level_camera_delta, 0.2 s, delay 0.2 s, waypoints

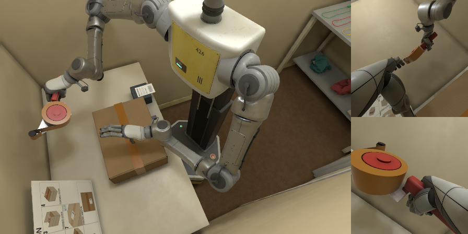R -551 803 530, -38 91 -15, -83 -41 -38, 0, tips 23 67 114, 22 44 80, 6 38 76, -10 32 72. L -263 890 387, -76 64 -11, 64 76 9, 104, tips 6 39 115, 25 -142 112, 6 -143 112, -12 -143 108. Base. Camera 1886, 2 87 49, 100 -2 0

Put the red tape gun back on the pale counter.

R479546491511478480500t505522481i500502479m500508479r498513482 L500500500500500500499t500501500i500499499r500500501 B500500500
